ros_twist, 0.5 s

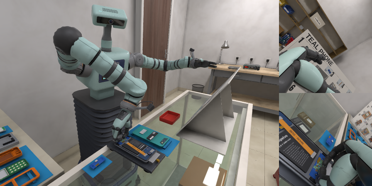R 508 -246 27, 0 0 -100, 8 -100 0, 0, tips 15 29 90, 16 46 91, 5 37 55. L 567 299 277, 40 -90 17, -91 -37 16, 81, tips 13 10 103, 18 -89 104, 3 -89 105. Base. Camera 889 -545 393, -65 68 -34, 71 70 2

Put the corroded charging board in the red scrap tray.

right_twist: {linear: {x: 0.001, y: 0.000, z: 0.012}, angular: {x: 0.00, y: 0.00, z: 0.00}}
right_gripper: {position: 0.000}
right_thumb: {thumb_x: 0.000, thumb_y: 0.000, thumb_z: 0.000}
right_index: {index_x: -0.001, index_y: -0.002, index_z: 0.000}
right_middle: {middle_x: 0.000, middle_y: 0.002, middle_z: -0.004}
left_twist: {linear: {x: 0.000, y: 0.000, z: 0.000}, angular: {x: 0.00, y: 0.00, z: 0.00}}
left_gripper: {position: 0.081}
left_thumb: {thumb_x: 0.000, thumb_y: 0.000, thumb_z: 0.000}
left_index: {index_x: 0.000, index_y: 0.000, index_z: 0.000}
left_middle: {middle_x: 0.000, middle_y: 0.000, middle_z: 0.000}
cmd_vel: {linear: {x: 0.000, y: 0.000}, angular: {z: 0.000}}
